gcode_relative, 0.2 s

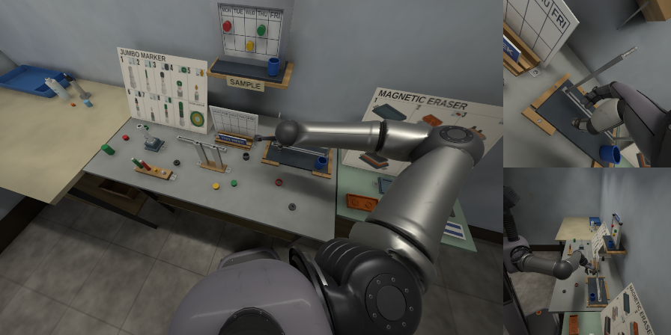R 493 -210 898, 0 1 -100, 87 -50 0, 28, tips 12 19 105, 20 59 105, 5 60 105, -8 34 55. Base. Head -12 59. Camera 117 -16 1412, 51 -10 -86, -20 -98 0

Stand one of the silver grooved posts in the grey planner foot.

G91 G1 X-1.2 Y42.2 Z18.4 A-0.5 B-0.1 C0.3 S27.7
